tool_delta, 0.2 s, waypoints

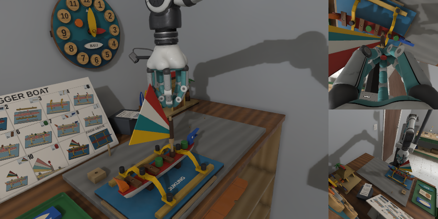R 3 185 567, 0 100 0, 97 0 23, 9, tips 0 -12 147, 13 -4 147, 8 11 146, -7 10 147, -12 -3 146. Base. Camera 432, -2 35 94, 100 6 0

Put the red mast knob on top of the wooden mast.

R499498503500500500491t500509495i487505493m494489493r508488492l510505494 B501500500
